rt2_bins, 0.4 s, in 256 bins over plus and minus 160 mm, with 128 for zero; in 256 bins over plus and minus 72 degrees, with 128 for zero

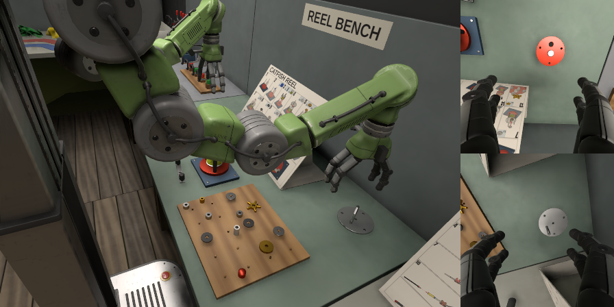R 589 -250 148, 0 0 -100, 95 -31 0, 105, tips 18 -61 147, 18 61 147, -18 61 147, -18 -60 147. L 445 372 199, 0 0 -100, -1 100 0, 126, tips 18 74 147, 18 -74 147, -18 -74 147, -18 74 147. Base. Camera 58 -582 588, 38 73 -57, 90 -42 6

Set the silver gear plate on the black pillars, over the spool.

0 130 125 125 128 127 133 94 128 134 128 128 117 127 128 116 126 128 140 125 128 128 128 128 128 128 0 128 128 128 128 128 128 128 128 128 128 128 128 128 128 128
